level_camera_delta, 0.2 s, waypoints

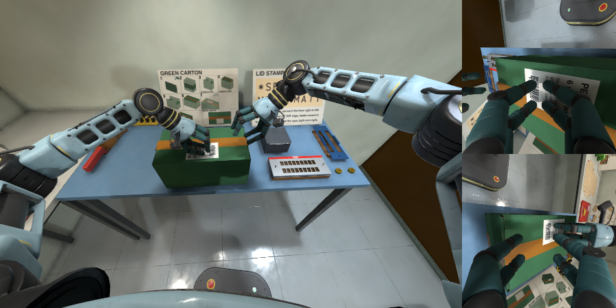R 38 340 389, -66 73 -17, -73 -68 -9, 47, tips 19 -32 132, 19 31 131, -19 31 132, -19 -31 131. L -92 394 376, 57 82 3, -82 57 -5, 8, tips 19 13 130, 19 -11 130, -19 -11 130, -19 12 131. Base. Head 6 49. Camera 581, 0 75 66, 100 0 0

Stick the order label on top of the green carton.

R535480504499500511511t500491500i500510500m500510500r500490500 L531505502500500499492t500495499i500508497m500508497r500491497 E501500
